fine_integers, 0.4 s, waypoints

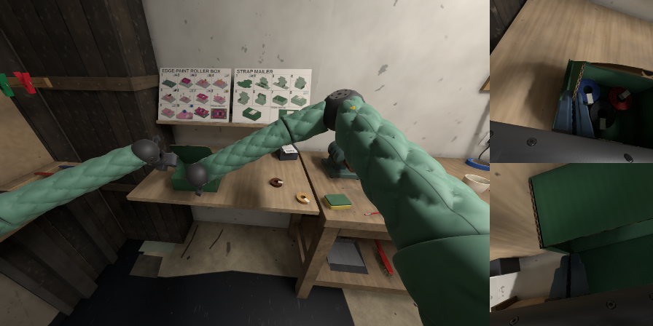R 822 44 97, 84 -21 -50, 26 97 3, 2. L 850 232 128, 70 -15 -70, -19 -98 2, 2. Base. Head -8 31. Camera 153 -8 541, 84 -12 -52, -14 -99 0
82152,4448,9678,2902,20732,-1299,226,85043,23158,12767,27992,-2593,11689,201,0,0,0,-1406,5394

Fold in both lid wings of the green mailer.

82077,4011,9518,2224,20705,-1409,348,85061,23364,12591,27952,-3518,11863,341,-12,5,8,-1383,5403
